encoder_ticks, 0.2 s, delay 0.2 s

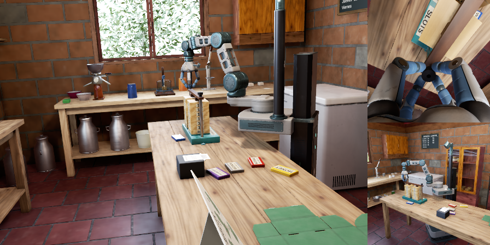R joints -1 21 16 85 0 78 -42, 600 -131 304, 0 0 -100, 92 38 0, 25, tips 0 -22 156, 22 0 156, 0 22 157, -22 0 156. Torso joints 595. Base. Camera -449 1860 567, 48 -85 -22, -88 -48 -5
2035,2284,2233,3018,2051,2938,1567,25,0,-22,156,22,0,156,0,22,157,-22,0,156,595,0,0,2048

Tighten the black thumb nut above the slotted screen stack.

1972,2372,2251,2991,2048,2948,2132,10,0,-11,151,6,0,148,0,5,148,-5,0,148,595,0,0,2048
